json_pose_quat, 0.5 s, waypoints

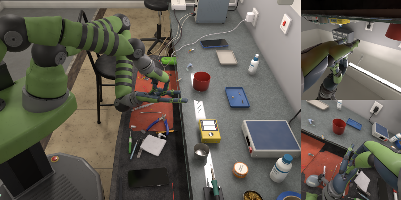R 329 518 164, -20 -1 -98, 73 66 -16, 4, tips 16 27 146, 15 58 144, 6 33 82. L 341 570 230, 15 53 83, -99 5 14, 55, tips 78 -102 100, 37 -166 108, 6 -179 113. Camera 909 -84 895, -52 52 -68, 71 71 0
{"right": {"position": [0.329, 0.518, 0.164], "rotation": [0.091, -0.409, -0.907, 0.046], "gripper": 0.004, "thumb": [0.016, 0.027, 0.146], "index": [0.015, 0.058, 0.144], "middle": [0.006, 0.033, 0.082]}, "left": {"position": [0.341, 0.570, 0.230], "rotation": [0.680, -0.144, 0.251, 0.674], "gripper": 0.055, "thumb": [0.078, -0.102, 0.100], "index": [0.037, -0.166, 0.108], "middle": [0.006, -0.179, 0.113]}}

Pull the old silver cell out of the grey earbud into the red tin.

{"right": {"position": [0.330, 0.516, 0.163], "rotation": [0.091, -0.409, -0.907, 0.047], "gripper": 0.000, "thumb": [0.016, 0.032, 0.144], "index": [0.015, 0.054, 0.144]}, "left": {"middle": [0.006, -0.179, 0.114]}}
